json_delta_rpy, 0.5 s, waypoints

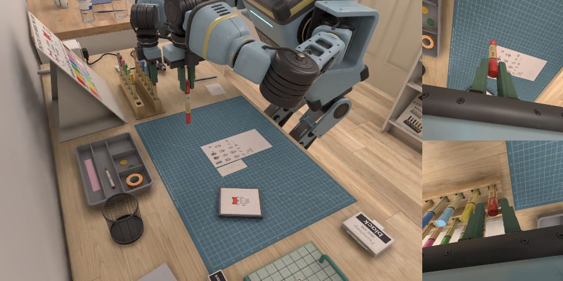R 557 -30 145, 0 0 -100, -15 99 0, 26. L 489 199 227, 0 0 -100, -97 -23 0, 15. Base. Camera 661 920 652, -25 -72 -65, -95 32 1

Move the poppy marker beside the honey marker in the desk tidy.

{"right": {"position": {"x": 0.0, "y": 0.0, "z": 10.0}, "rotation": {"roll": 0.1, "pitch": 0.0, "yaw": -0.3}, "grip": 0.00}, "left": {"position": {"x": -0.6, "y": 0.6, "z": -1.1}, "grip": 0.00}, "base": {"forward": -0.1, "left": 0.2, "turn_left": 0.0}}
